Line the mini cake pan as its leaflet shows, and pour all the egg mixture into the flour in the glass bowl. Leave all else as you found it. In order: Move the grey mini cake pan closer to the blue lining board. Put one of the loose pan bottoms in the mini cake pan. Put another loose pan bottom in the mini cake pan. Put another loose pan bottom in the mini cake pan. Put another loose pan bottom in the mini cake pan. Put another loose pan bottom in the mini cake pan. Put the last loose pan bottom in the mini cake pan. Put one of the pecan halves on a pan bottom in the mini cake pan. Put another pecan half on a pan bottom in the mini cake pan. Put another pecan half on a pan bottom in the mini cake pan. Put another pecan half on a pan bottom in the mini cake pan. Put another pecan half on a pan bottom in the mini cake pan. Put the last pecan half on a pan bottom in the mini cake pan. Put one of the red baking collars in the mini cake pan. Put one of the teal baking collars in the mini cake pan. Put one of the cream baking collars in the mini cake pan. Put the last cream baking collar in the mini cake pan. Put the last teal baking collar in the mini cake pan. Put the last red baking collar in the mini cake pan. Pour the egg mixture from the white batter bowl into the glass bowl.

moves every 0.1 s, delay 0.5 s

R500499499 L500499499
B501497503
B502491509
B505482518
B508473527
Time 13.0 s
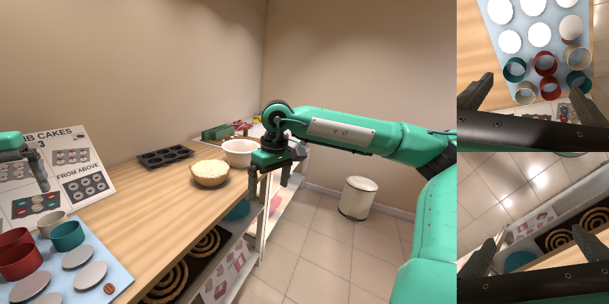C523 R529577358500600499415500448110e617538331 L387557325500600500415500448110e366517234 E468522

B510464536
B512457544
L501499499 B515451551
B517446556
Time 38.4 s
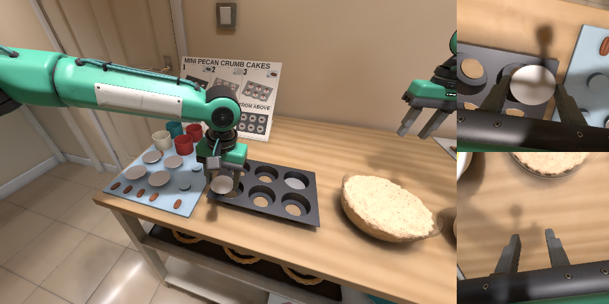C538 R618564347500600500405500531036e653535265 L502591329499600500405500530063e412516317 E499538

L547502487
L541504488
L524503493501500499500
hold
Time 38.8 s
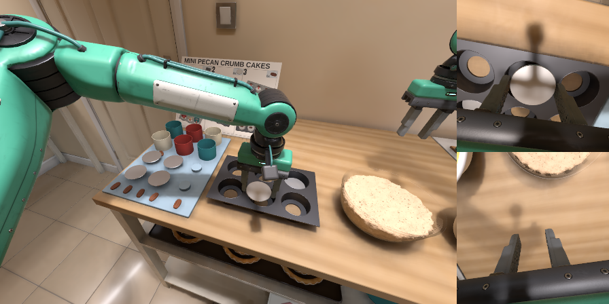C538 R618564347500600500405500531036e653535265 L528591322499600499405500530063e434514319 E499538

hold
L498499499
L499500499
L500502500
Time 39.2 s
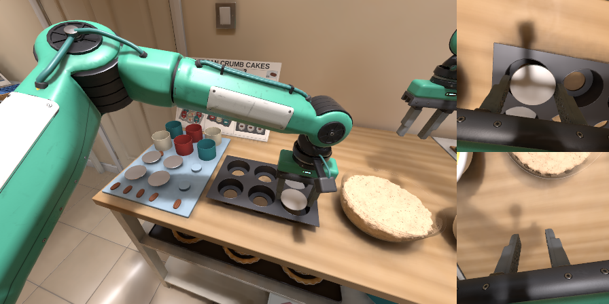C538 R618564347500600500405500531036e652535265 L542593318500600500405500530063e451517319 E499538

L499505500
L499505500
L499504500500500500510
L499502499500500500508
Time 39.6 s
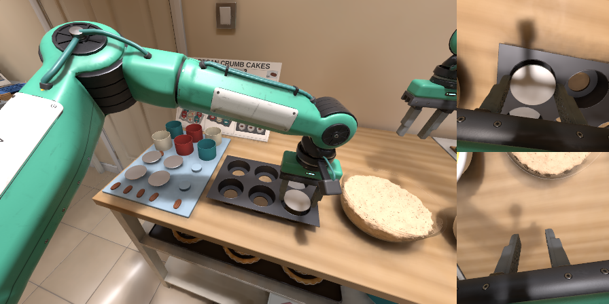C538 R618564347500600500405500531036e652535265 L543593318500600500405500530063e451517319 E499538

hold
hold
hold
hold
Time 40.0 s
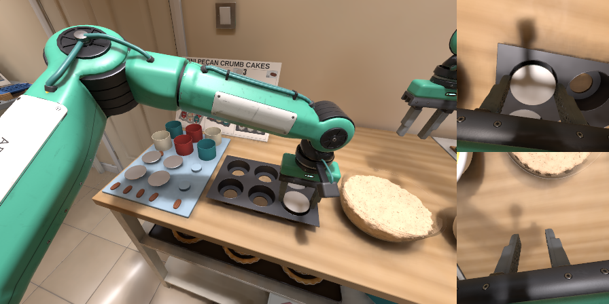C538 R618564347500600500405500531036e652535265 L543595319500600500405500530073e451518320 E499538

L485490506
L471482513500500500503e472491499
L460484518
L455491521
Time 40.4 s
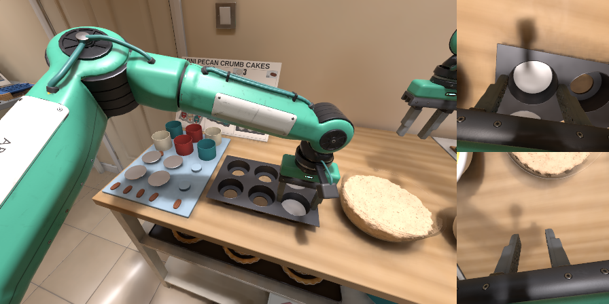C538 R618564347500600500405500531036e652535265 L543595318500600500405500530071e451518320 E499538

L452497523
L452499523e457504499
L452499522e459503496
L453499522e460505495
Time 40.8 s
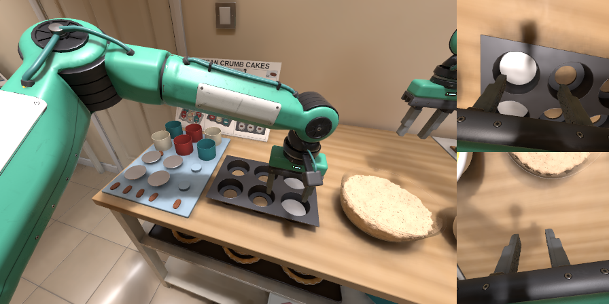C538 R618564347500600500405500531036e652535265 L532590324500600500405500530074e440515320 E499538

L452499522e461507494
L452499523e462508493
L452499523e464508491
L452499522e466508490
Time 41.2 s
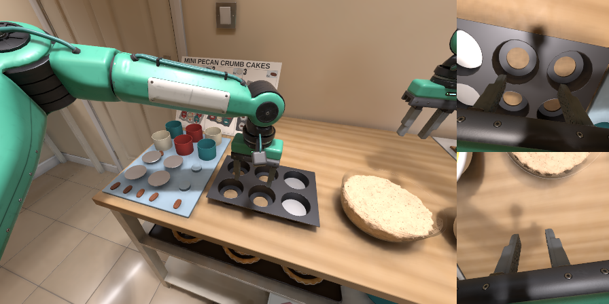C538 R618564347500600500405500531036e653535265 L511589334500600500405500530074e420516319 E499538

L452499522e467509489
L452499522e470509489
L453500523e472509489
L453500523e475509489
